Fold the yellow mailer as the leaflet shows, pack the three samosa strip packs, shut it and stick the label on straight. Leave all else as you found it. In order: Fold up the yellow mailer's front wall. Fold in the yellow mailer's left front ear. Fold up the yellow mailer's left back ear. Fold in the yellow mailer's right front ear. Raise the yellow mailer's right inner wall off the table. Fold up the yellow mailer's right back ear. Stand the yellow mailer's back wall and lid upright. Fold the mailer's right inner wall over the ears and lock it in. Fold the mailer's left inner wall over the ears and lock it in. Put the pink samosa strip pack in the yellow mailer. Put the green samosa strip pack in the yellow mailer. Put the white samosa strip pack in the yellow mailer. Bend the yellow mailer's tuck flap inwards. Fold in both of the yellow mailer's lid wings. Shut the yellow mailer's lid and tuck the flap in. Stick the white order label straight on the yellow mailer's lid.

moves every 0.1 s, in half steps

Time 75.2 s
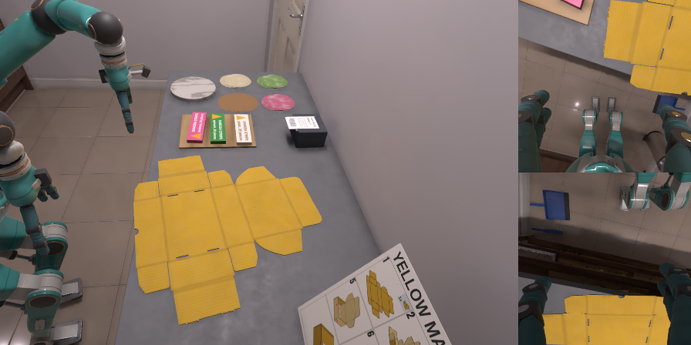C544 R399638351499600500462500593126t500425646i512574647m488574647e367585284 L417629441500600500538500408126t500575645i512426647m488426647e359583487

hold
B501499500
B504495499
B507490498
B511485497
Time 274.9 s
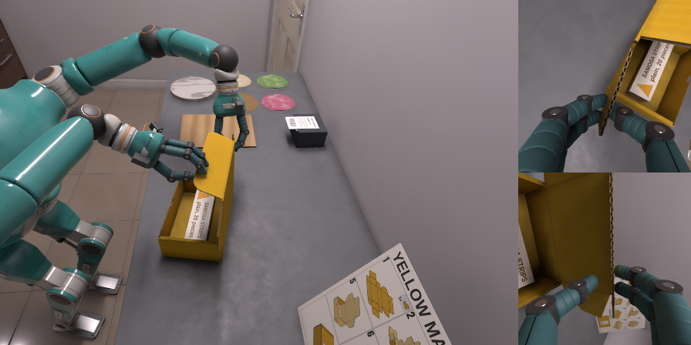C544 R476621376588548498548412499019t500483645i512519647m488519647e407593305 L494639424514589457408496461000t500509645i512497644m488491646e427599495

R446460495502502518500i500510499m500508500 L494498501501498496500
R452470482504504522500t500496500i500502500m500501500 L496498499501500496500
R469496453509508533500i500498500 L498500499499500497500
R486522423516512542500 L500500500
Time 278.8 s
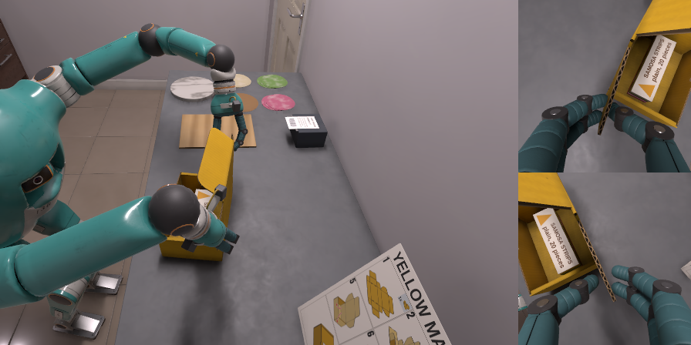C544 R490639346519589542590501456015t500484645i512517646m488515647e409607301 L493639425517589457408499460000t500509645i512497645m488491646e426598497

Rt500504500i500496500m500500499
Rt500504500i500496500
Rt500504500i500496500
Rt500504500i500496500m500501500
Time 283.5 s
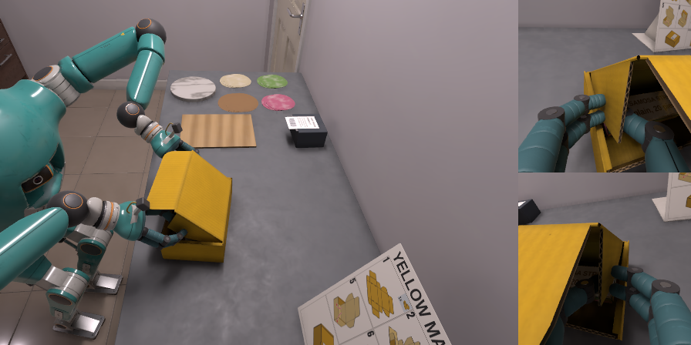C544 R463655362579556525521513403009t500490645i512516646m488514644e388611280 L470654412579553468470488405000t500509645i512494644m488494645e423596501

R448498492499500526500t500476500i500523500m500524502e474472492
R449498476500500529500t500475500i500529499m500525502e460476485
R469498438500500529500i500517500m500518500e436480477
R487492415498498528500t500491500i500505500m500507500
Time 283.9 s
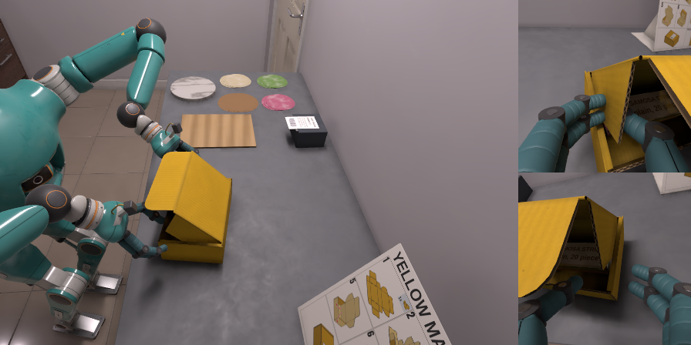C544 R453654355566571525518517403062t500462645i512543646m488539647e378605276 L470654412579553468469488406000t500509645i512495644m488494645e423596500

R496484413495496526500i500497501m500500499
R499472432486488522500m500498500
R506456466469478513500
R511444491460468507500
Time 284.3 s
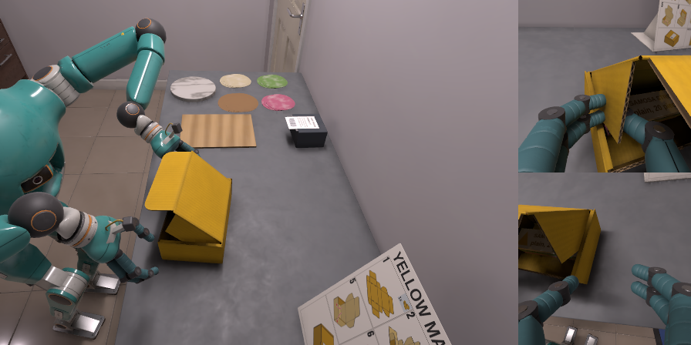C544 R453648340553582521525508404064t500460645i512540647m488540646e371603274 L470654412579553468469488406000t500509645i512495644m488494645e423596500

R512440503455464503500
R512440508452462504500 Lt500478487m500510496
R512442515453462505500
R513446528460460507500e554464545
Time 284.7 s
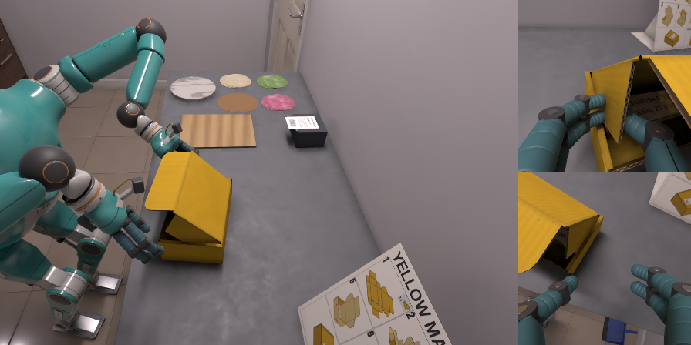C544 R455635342547588505552477418063t500459645i512540647m488540647e383597281 L470654412579553468469488406000t500509645i512495644m488494645e423596500

R516456549469456511500e559462556
R518468570476454518500
R519476587483452522500
R518480599486452524500
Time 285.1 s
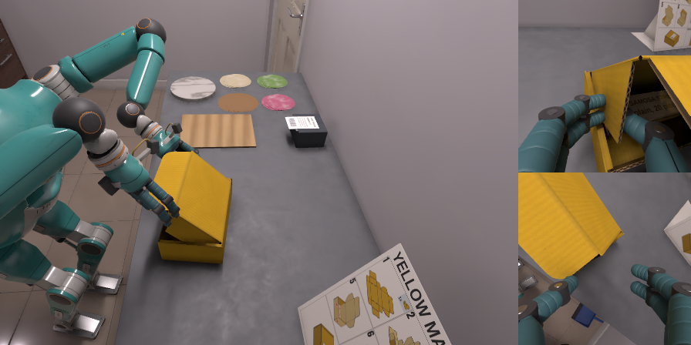C544 R459627356534594503580472446063t500459645i512540647m488540647e397590296 L470654412579553468469488406000t500509645i512495644m488494645e423596500

R519482602485452526500
R518482599486452524500e562480609
R517484598488452526500e552484616
R515492589490460522500
